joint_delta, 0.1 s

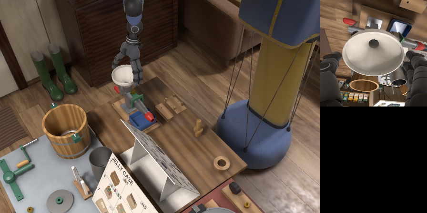R joints 96 51 -103 105 -68 -13 47, 842 -321 280, 34 3 -94, -8 100 0, 152, tips 0 -90 176, 15 89 178, -15 89 178. Torso joints 810. Base. Camera 1585 859 1621, -41 -51 -76, -75 66 -3

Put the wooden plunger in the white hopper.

R504501503503494503503500t500500500i500500500m500499500 B500500500
